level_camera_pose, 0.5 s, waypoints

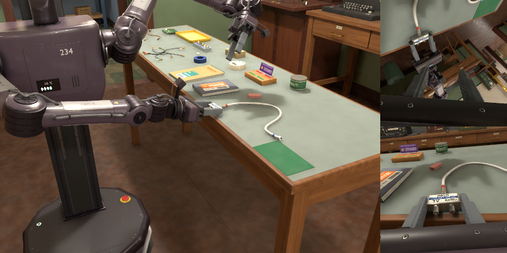R 63 497 1063, 85 22 48, 49 0 -87, 54. L 137 336 1141, -36 59 -72, 39 -61 -69, 50. Camera 1312, -1 47 88, 100 2 0
R516624516585522548549500413054 L534584535464559428539439431050

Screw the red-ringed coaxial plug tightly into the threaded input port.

R516624516584523548550500413084
